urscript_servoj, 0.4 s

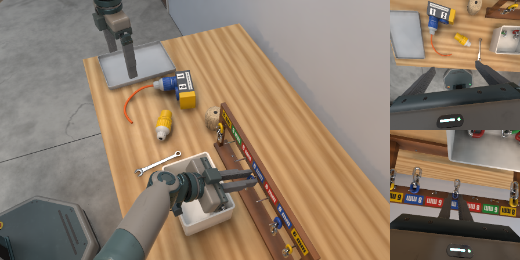R joints -58 117 39 111 -163 46 102, 755 -488 179, 90 -17 -41, 19 98 0, 19. L joints 116 8 -93 72 115 -98 66, 625 -29 319, 0 0 -100, 0 -100 0, 128. Torso joints 596. Camera 417 -736 900, 34 51 -79, 84 -55 0
servoj([-1.0046, 2.0351, 0.6871, 1.9324, -2.8478, 0.8041, 1.7730]) # right
rq_move(217) # right
servoj([2.0274, 0.1312, -1.6264, 1.2592, 2.0001, -1.7116, 1.1469]) # left
rq_move(0) # left
set_torso([0.596])

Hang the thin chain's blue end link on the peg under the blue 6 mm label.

servoj([-1.0143, 2.0423, 0.6911, 1.9204, -2.8499, 0.8027, 1.7796]) # right
rq_move(255) # right
